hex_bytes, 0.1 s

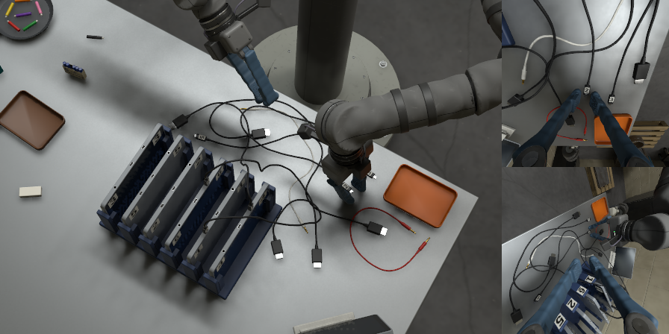R -4 1429 700, 49 69 -54, 45 -73 -52, 17. L 169 1578 559, 15 98 -14, 69 0 72, 19. Camera 2444, -2 93 36, 100 2 0

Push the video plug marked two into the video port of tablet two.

800800800800800800DCE800800800800800800FFF
